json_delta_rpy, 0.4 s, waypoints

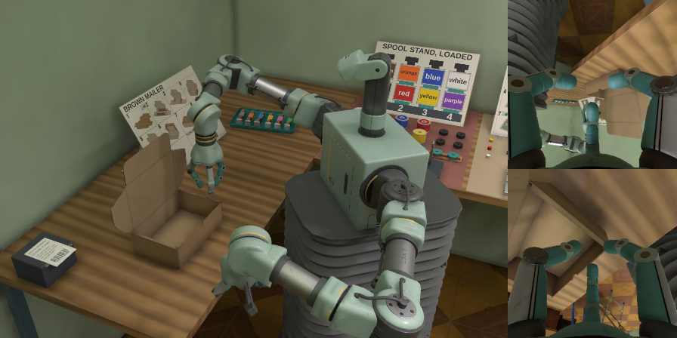R 424 -218 933, 1 1 -100, -86 51 0, 36, tips 0 -26 147, 22 13 147, -22 13 147. L 436 222 971, -1 -58 -82, 87 40 -29, 45, tips 0 31 133, 27 -15 132, -26 -15 133. Base. Camera 607 1079 1817, -20 -82 -54, -97 25 -1

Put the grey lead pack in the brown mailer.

{"right": {"position": {"x": -73.4, "y": -167.0, "z": -11.2}, "rotation": {"roll": -0.6, "pitch": -2.7, "yaw": -23.5}, "thumb": {"thumb_x": 0.0, "thumb_y": -0.2, "thumb_z": 0.1}, "index": {"index_x": 0.3, "index_y": 0.2, "index_z": 0.1}, "middle": {"middle_x": -0.3, "middle_y": 0.2, "middle_z": 0.1}}, "left": {"position": {"x": 0.1, "y": 0.1, "z": -0.1}, "thumb": {"thumb_x": 0.0, "thumb_y": 0.8, "thumb_z": 0.1}, "index": {"index_x": -0.2, "index_y": 0.2, "index_z": -0.1}, "middle": {"middle_x": -0.5, "middle_y": -0.2, "middle_z": -0.5}}, "base": {"forward": 0.0, "left": 0.1, "turn_left": 0.0}}
